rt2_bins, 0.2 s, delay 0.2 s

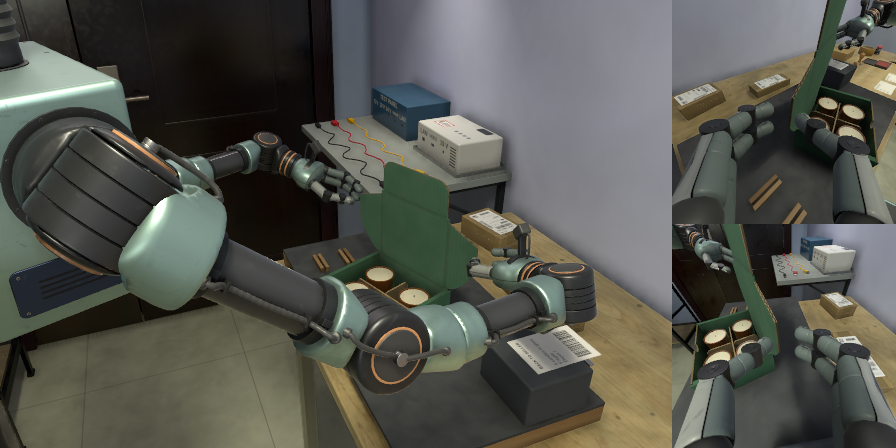R 700 -192 236, 41 85 -34, 90 -43 0, 24, tips 0 -21 145, 12 20 146, -12 20 147. L 701 183 237, 41 -85 -34, -90 -44 0, 23, tips 0 21 146, 12 -19 146, -12 -19 146. Base. Camera -39 -684 772, 55 69 -47, 77 -64 -3

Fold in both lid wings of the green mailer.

0 128 137 128 128 128 128 224 128 130 128 128 126 128 128 126 128 128 120 128 128 128 128 227 128 126 128 128 130 128 128 130 128 128 128 128
